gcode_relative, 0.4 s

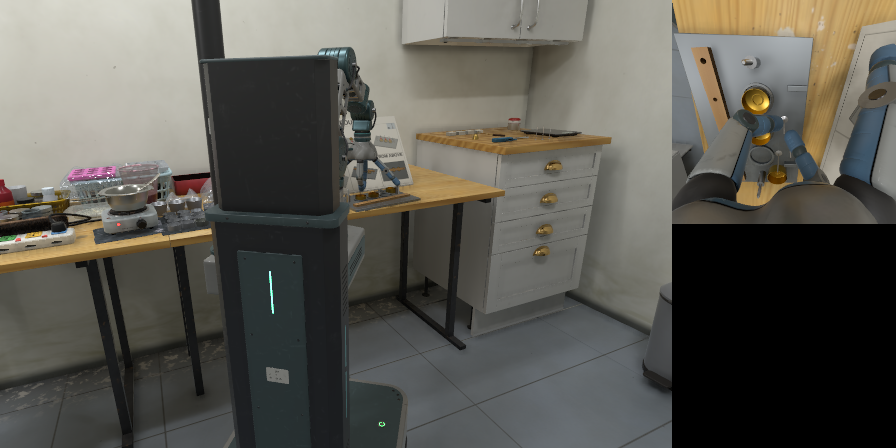R 605 -12 48, 0 0 -100, 100 1 0, 10, tips 0 -14 157, 123 0 138, 0 14 157, -124 0 138. Base. Camera -870 -289 391, 92 24 -31, 24 -97 -2

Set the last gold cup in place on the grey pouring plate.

G91 G1 X24.1 Y-29.4 Z25.7 A-0.1 B-0.2 C5.6 S25.3
M100 (thumb) 0.0 -8.9 0.0
M100 (middle) 0.0 9.7 0.0
